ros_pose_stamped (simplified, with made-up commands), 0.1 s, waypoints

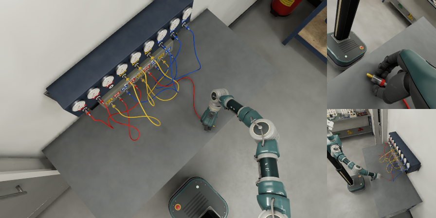R 428 -393 14, -10 0 -99, -34 94 4, 23, tips 16 29 124, 24 66 125, 6 66 125, -10 40 66, -21 39 59. Base. Camera 457 -53 1322, 16 -15 -97, -69 -72 0
pose: {position: {x: 0.4282, y: -0.3928, z: 0.0145}, orientation: {x: 0.176, y: -0.983, z: -0.011, w: 0.051}}
gripper: {position: 0.0227}
thumb: {thumb_x: 0.0162, thumb_y: 0.0286, thumb_z: 0.1237}
index: {index_x: 0.0241, index_y: 0.0663, index_z: 0.1252}
middle: {middle_x: 0.0065, middle_y: 0.0662, middle_z: 0.1248}
ring: {ring_x: -0.0101, ring_y: 0.0397, ring_z: 0.0658}
little: {little_x: -0.0212, little_y: 0.0394, little_z: 0.0592}
base: {forward: 0.0000, left: 0.0000, turn_left: 0.000}

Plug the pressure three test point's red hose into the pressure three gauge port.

pose: {position: {x: 0.4260, y: -0.3914, z: 0.0081}, orientation: {x: 0.178, y: -0.982, z: -0.014, w: 0.055}}
gripper: {position: 0.0016}
thumb: {thumb_x: 0.0163, thumb_y: 0.0450, thumb_z: 0.1187}
index: {index_x: 0.0229, index_y: 0.0570, index_z: 0.1222}
middle: {middle_x: 0.0055, middle_y: 0.0580, middle_z: 0.1218}
ring: {ring_x: -0.0101, ring_y: 0.0397, ring_z: 0.0628}
little: {little_x: -0.0212, little_y: 0.0394, little_z: 0.0572}
base: {forward: 0.0009, left: 0.0004, turn_left: 0.001}
